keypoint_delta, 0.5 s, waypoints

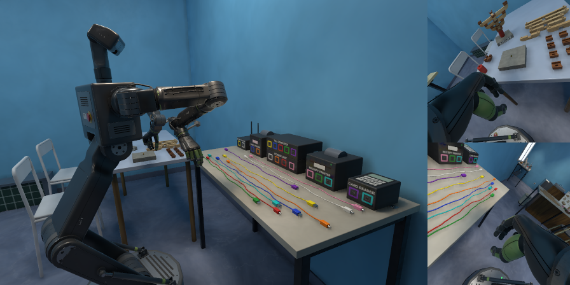R -97 346 1027, 14 99 0, 52 -7 -85, 23, tips 15 28 124, 24 66 125, 6 66 125, -10 40 66, -21 39 59. L -390 345 1353, 1 99 14, 81 7 -58, 23, tips 15 -28 124, 24 -66 125, 6 -65 125, -10 -41 66, -21 -39 60. Base. Camera 444, -1 24 97, 100 5 0

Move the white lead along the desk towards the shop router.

R505502501498500500499500500t500500500i500500499m500500500r500500500l500500500 L506501501500500497494499502t500500500i500500500m500500500r500501499l500500500 B591448438
